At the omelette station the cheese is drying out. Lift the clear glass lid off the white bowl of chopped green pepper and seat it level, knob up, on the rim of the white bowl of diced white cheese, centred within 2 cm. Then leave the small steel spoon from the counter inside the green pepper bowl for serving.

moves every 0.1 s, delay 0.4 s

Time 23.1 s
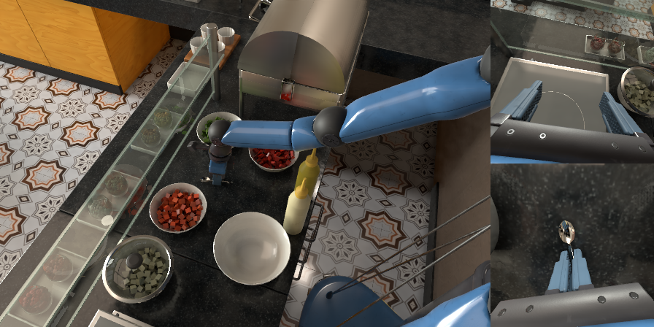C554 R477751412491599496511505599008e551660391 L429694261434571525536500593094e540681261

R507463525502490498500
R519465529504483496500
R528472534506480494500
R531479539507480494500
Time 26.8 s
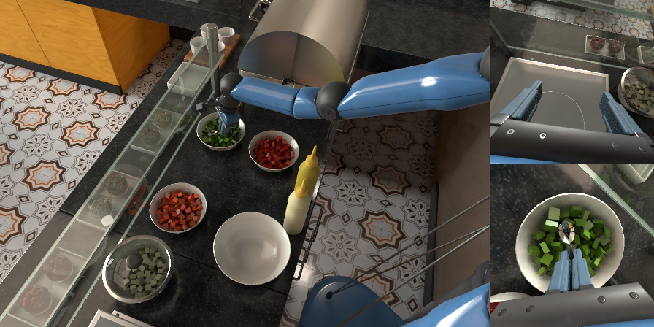C554 R481737456485598514460481590008e554655407 L429695261434571525536500593094e540681261

hold
R501499500
R503491499
R506483498500500500511
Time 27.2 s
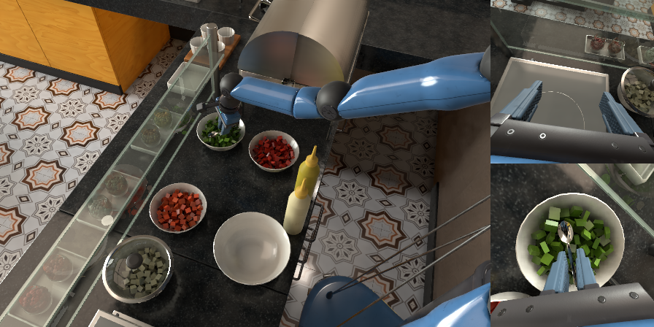C554 R481737456484598513459481589026e554655407 L429694261434571525536500593094e540681261

R516481494500500499500
R527481489499499498522
R531474486
R529466485499499500524
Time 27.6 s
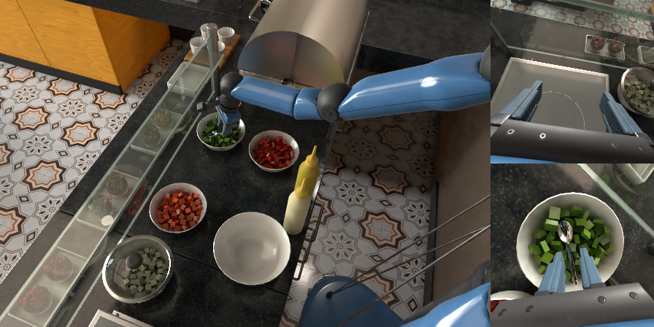C554 R481734456484598513459481589026e557659406 L428695261434571525536500593094e540681261

R522461487499500500500
R514459491500501500511
R508464494500501500500
R505473496500501500500
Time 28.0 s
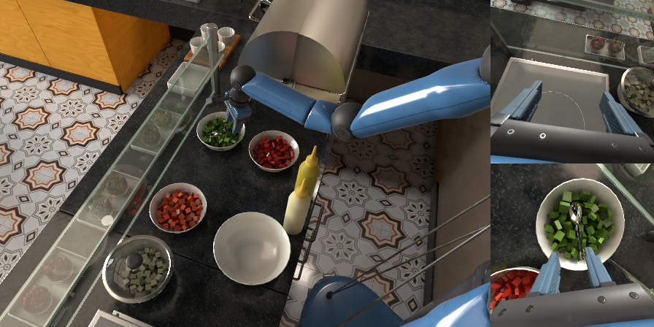C554 R492723451485598513458482589055e569671399 L429694261434571525536500593094e540681261

R502484498
hold
R500499500500500500500
hold
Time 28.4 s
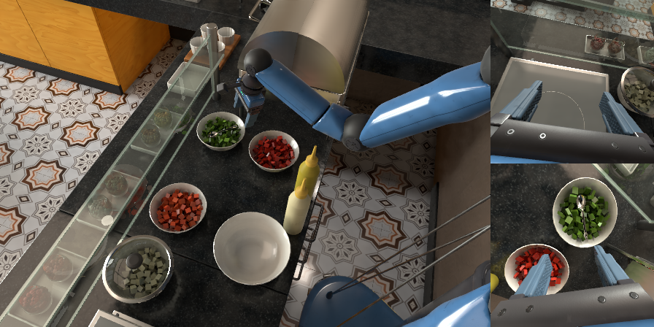C554 R498707447484598513459482589070e571673397 L429694261434571525536500593094e540681261

hold
hold
hold
hold
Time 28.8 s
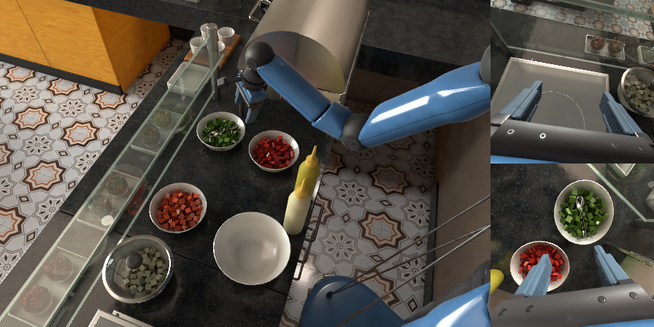C554 R499704446484598513459481589070e571673398 L429694261434571525536500593094e540681261

hold
hold
hold
hold
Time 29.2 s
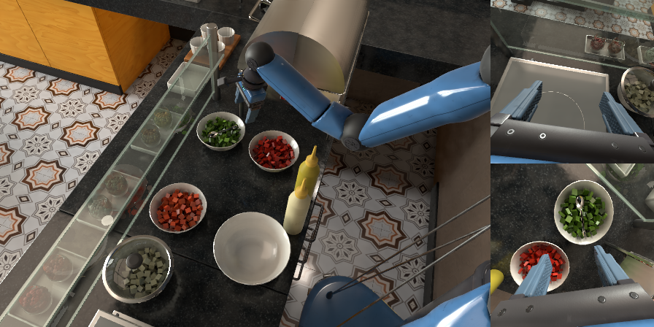C554 R499704446484598513459482589070e571673398 L429694261434571525536500593094e540681261

hold
hold
hold
hold
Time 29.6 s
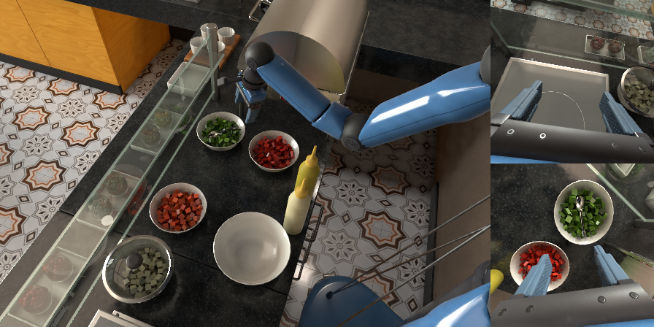C554 R499704446484598513459482589070e571673398 L429694261434571525536500593094e540681261

hold
hold
hold
hold
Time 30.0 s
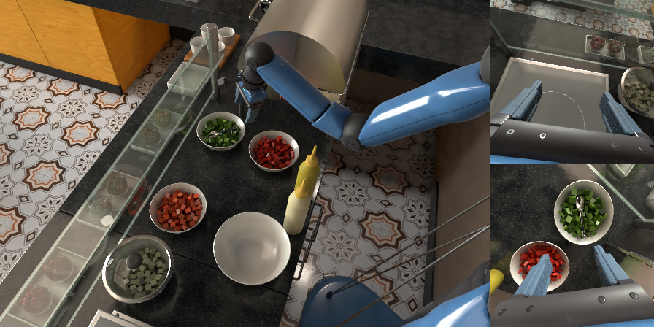C554 R499704446484598513459482589070e571673398 L429694261434571525536500593094e540681261

hold
hold
hold
hold
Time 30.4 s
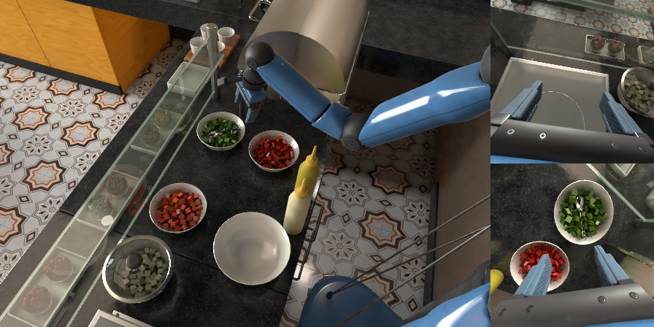C554 R499704446484598513459482589070e571673398 L429694261434571525536500593094e540681261

hold
hold
hold
hold
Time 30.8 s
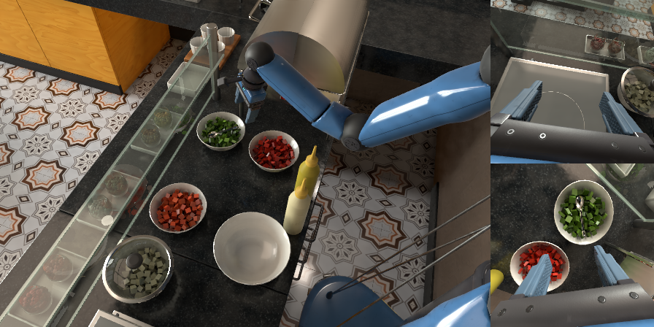C554 R499704446484598513459482589070e571673398 L429694261434571525536500593094e540681261

hold
hold
hold
hold
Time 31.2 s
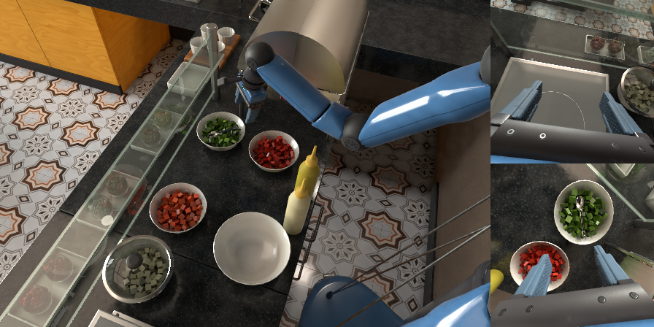C554 R499704446484598513459482589070e571673398 L429694261434571525536500593094e540681261

done
